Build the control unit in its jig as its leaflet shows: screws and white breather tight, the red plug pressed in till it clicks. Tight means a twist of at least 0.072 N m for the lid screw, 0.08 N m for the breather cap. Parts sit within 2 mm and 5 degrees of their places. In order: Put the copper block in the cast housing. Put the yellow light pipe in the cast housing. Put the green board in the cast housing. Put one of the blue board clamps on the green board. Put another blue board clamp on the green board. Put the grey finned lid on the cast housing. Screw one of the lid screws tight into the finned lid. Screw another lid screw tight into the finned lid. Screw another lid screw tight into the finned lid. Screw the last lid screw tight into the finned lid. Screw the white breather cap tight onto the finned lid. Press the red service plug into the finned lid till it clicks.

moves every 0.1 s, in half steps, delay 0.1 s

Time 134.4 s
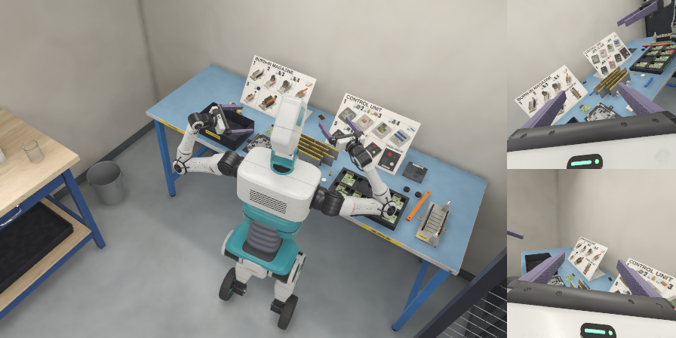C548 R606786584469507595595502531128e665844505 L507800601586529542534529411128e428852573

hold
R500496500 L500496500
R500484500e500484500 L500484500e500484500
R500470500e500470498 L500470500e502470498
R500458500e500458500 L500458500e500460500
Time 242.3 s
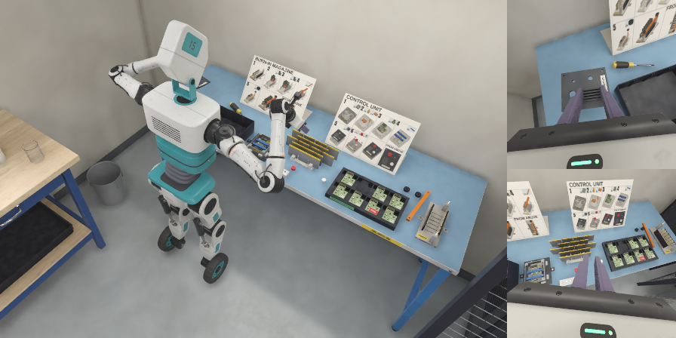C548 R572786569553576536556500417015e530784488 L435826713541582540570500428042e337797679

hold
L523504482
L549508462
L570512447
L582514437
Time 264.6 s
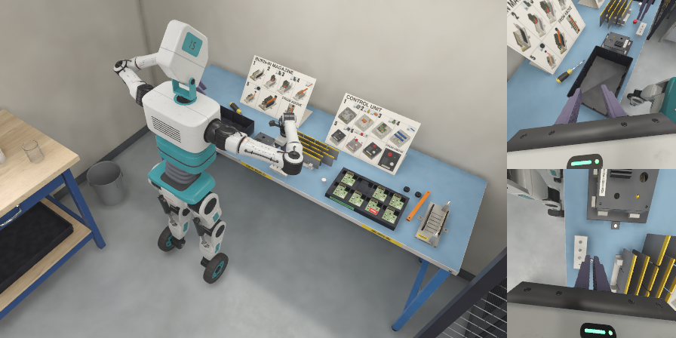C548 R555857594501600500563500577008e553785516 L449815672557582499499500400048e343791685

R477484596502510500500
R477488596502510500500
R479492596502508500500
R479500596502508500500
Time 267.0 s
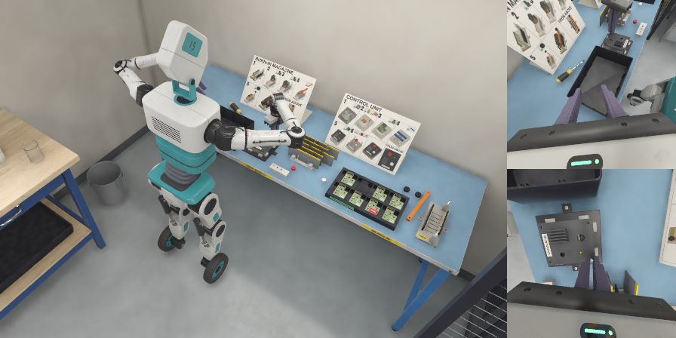C548 R545861634500600500574500568008e560790560 L449815672557582499499500400048e343791685

R502502500500466500500
R502502502500462500500
R502502502500462500500e500494502
R500502500500462500500 Le502504500
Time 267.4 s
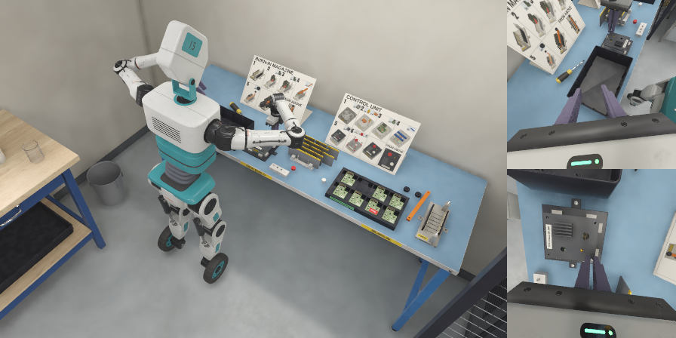C548 R546862634500600500553500585008e560790560 L449815672557582499499500400048e343790685

R500502500500462500500
R498502498500460500500
R498500498500460500500
R498502498500462500500
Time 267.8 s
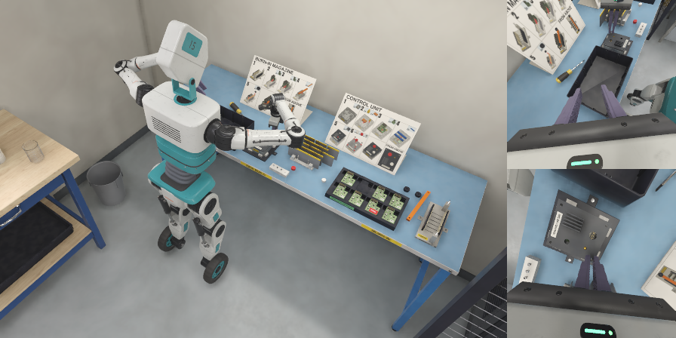C548 R545862634500600500525500597008e560790560 L449815672557582499499500400048e343791685

R496500497500462500500
R496500497500462500500
R497500495498462500500
R497502495498462500500
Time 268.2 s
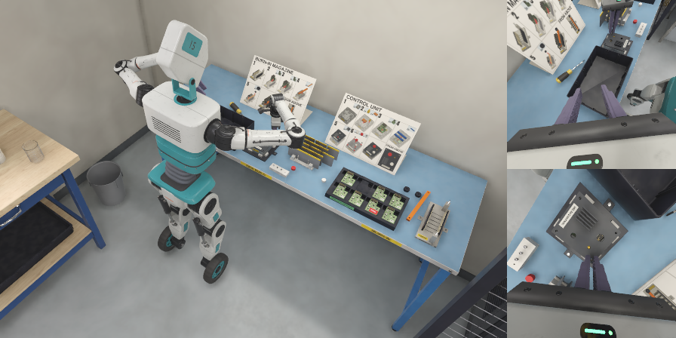C548 R545862634500600501499499600008e560790560 L449815672557582499499500400048e343791685

R498502498498462502500
R498502498498462502500
R500504498500464500500e500496502
R500506500500478500500
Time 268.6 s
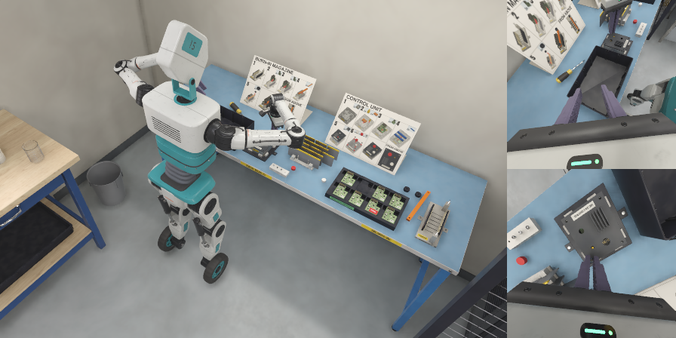C548 R545862634500600500470500595008e560790560 L449815672558582499499500400048e343791685

R502508500
hold
hold
R500504502
R499500504
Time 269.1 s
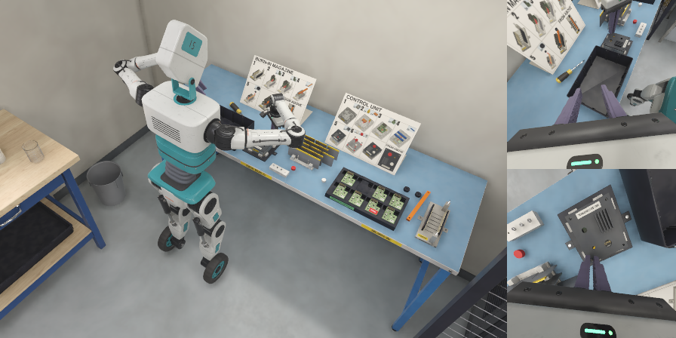C548 R545862634500600500464500593008e560789560 L449815672558582499499500400048e343791685

R497498504
R497500504
hold
hold
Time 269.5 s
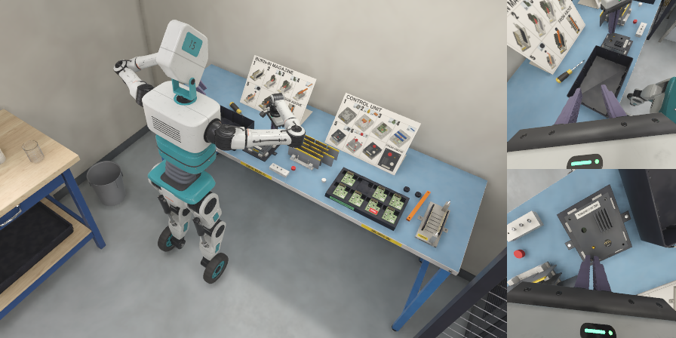C548 R545862634501600500464500593008e560789561 L449815672557582499499500400048e343791685

R500502500
hold
R502502498
R503502496
R505502497
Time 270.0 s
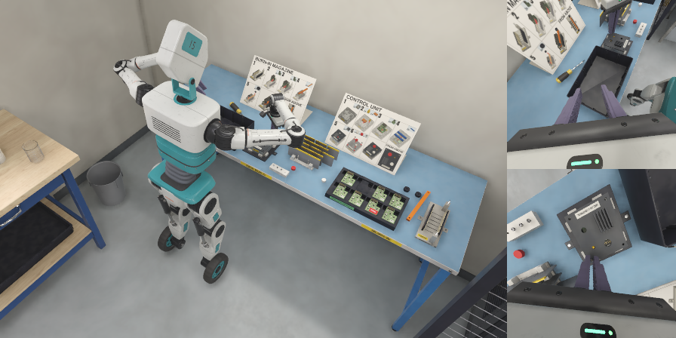C548 R545862634500600500464500593008e560789560 L449815672558582499499500400048e343791685

hold
R503502496
hold
hold
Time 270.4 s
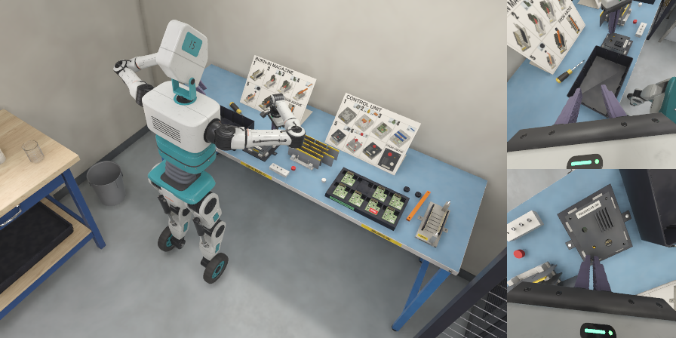C548 R545862634500600501464499593008e560789560 L449815672558582499499500400048e343791685

R500504500
hold
R498506502
hold
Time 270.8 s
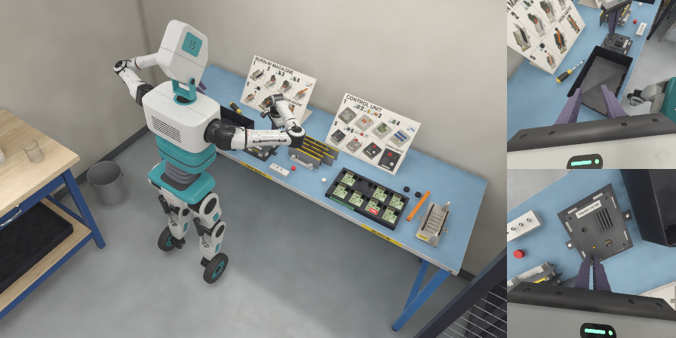C548 R545863634500600500464500593008e560789560 L449815672557582499499500400048e343791685

hold
R500502500
R500502500500506500500
R500502500500544500500
R500502500500584500500
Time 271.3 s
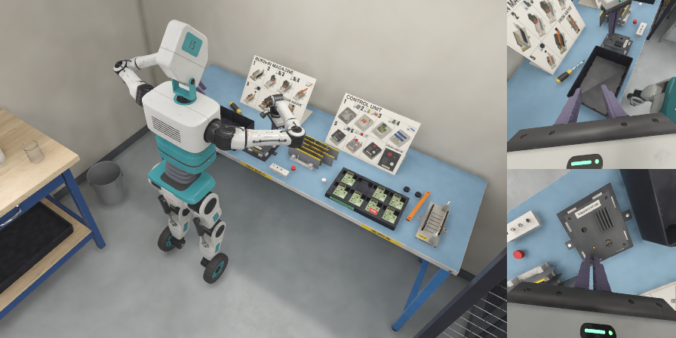C548 R545863634500600500470500596008e560790560 L449815672558582499499500400048e343791685

R500502500500600500500
R500502500500604500500e500500500
R500502500500604500500
R500502500500604500500
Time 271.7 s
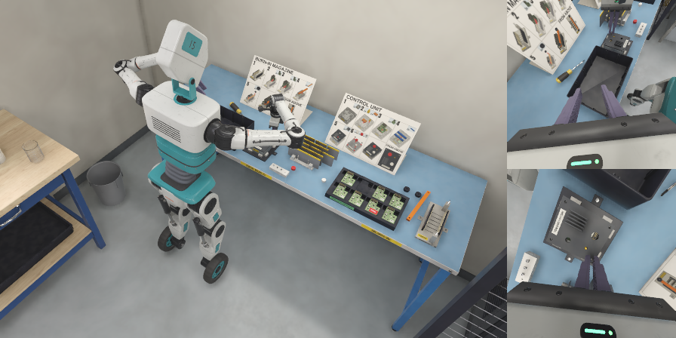C548 R545863634500600500535500594008e560790560 L449815672558582499499500400048e343791685

R500502500502604500500
R500502500502604500500
R500502500500604500500e500500500
R500502500500604500500
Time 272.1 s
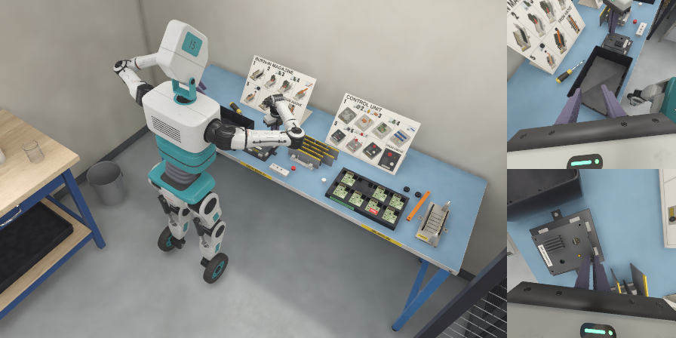C548 R545863634500600500592500540008e560791560 L449815672558582499499500400048e343791685

R500502500500604500500
R500502500500604500500
R500502500500604500500
R500502500502604500500e500502498
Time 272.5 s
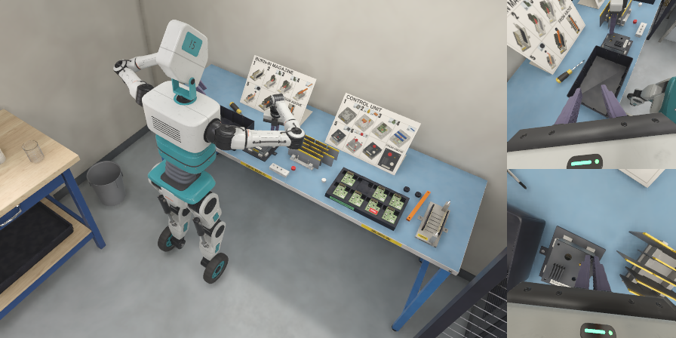C548 R545863634500600500593500463008e560792560 L449815672557582499499500400048e343791685

R500502500502606500500
R500502500500606500500
R500502500500604500500
R500502500500604500500e500500500
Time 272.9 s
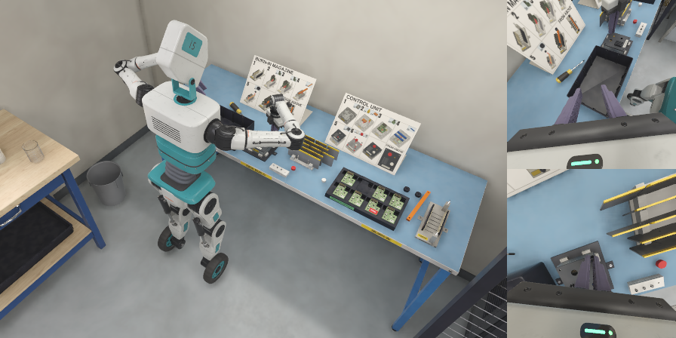C548 R545863634500600500537500407008e560792560 L449815672557582499499500400048e343791685

R500502500500604500500
R500502500500604500500
R500502500500604500500
R500502500500596500500
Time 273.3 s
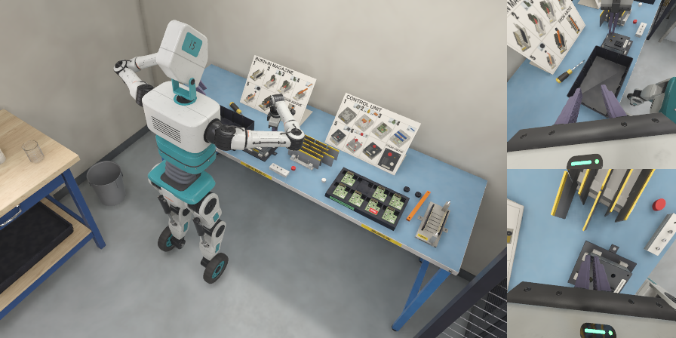C548 R545863634500600500460500409008e559793560 L449815672558582499499500400048e343791685

R500502500500560500500
hold
hold
hold
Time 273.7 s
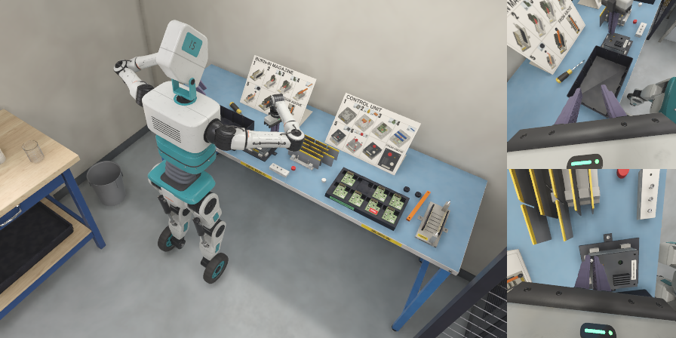C548 R545863634500600500423500437008e559794560 L449815672558582499499500400048e343791685

R500502500502498500515
R500502500502498500505
R500502500500500500500
hold
